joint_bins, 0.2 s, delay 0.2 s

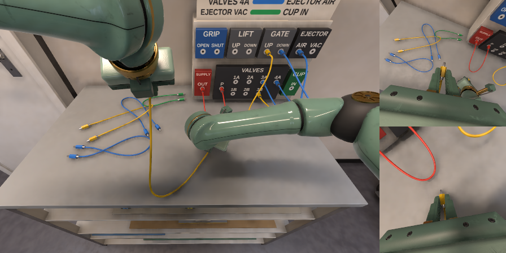R joints 95 18 -105 103 87 -113 157, 541 -91 841, 50 -28 -82, -49 -87 0, 12. L joints 134 27 -100 120 116 -106 135, 495 93 1083, 57 10 -81, 17 -99 0, 13. Torso joints 251. Base. Head 0 46. Camera 184 0 1287, 69 0 -72, 0 -100 0

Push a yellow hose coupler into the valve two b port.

141 149 140 152 133 134 96 0 120 138 132 134 119 133 113 0 128 128 128 128 128 128
